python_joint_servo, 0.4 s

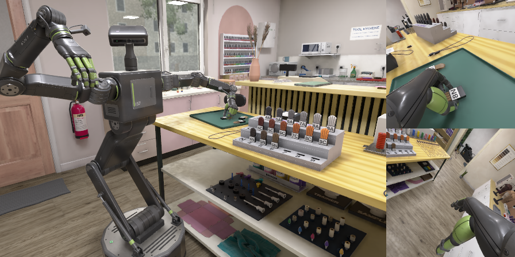R joints 55 107 -7 114 110 -94 21, 287 -422 352, 0 0 -100, 100 0 0, 96, tips 15 -12 123, 21 106 124, 4 106 125, -13 107 122, -28 104 102. L joints 95 94 -120 49 147 -91 -81, 236 619 20, -24 -35 -90, -82 57 -1, 16, tips 15 -24 125, 15 -67 126, 6 -43 75, -10 -40 66, -22 -39 60. Torso joints 391. Base. Camera 1020 -844 421, -57 77 -28, 81 59 -2
right.servo_j([0.959, 1.871, -0.121, 1.983, 1.916, -1.638, 0.359])
right.gripper.move(0.096)
right.move_thumb(0.015, -0.012, 0.123)
right.move_index(0.021, 0.106, 0.124)
right.move_middle(0.004, 0.106, 0.125)
right.move_ring(-0.013, 0.107, 0.122)
right.move_little(-0.028, 0.104, 0.102)
left.servo_j([1.655, 1.646, -2.091, 0.850, 2.561, -1.593, -1.415])
left.gripper.move(0.016)
left.move_thumb(0.015, -0.024, 0.125)
left.move_index(0.015, -0.067, 0.126)
left.move_middle(0.006, -0.043, 0.075)
left.move_ring(-0.010, -0.040, 0.066)
left.move_little(-0.022, -0.039, 0.060)
torso.move(0.391)
base.move(0.000, 0.000, 0.000)

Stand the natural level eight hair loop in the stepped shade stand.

right.servo_j([0.960, 1.871, -0.122, 1.983, 1.916, -1.638, 0.359])
left.servo_j([1.675, 1.673, -2.037, 0.889, 2.500, -1.598, -1.374])
left.gripper.move(0.000)
left.move_thumb(0.016, -0.036, 0.121)
left.move_index(0.017, -0.055, 0.122)
left.move_middle(0.006, -0.044, 0.071)
left.move_ring(-0.010, -0.040, 0.062)
left.move_little(-0.021, -0.040, 0.056)
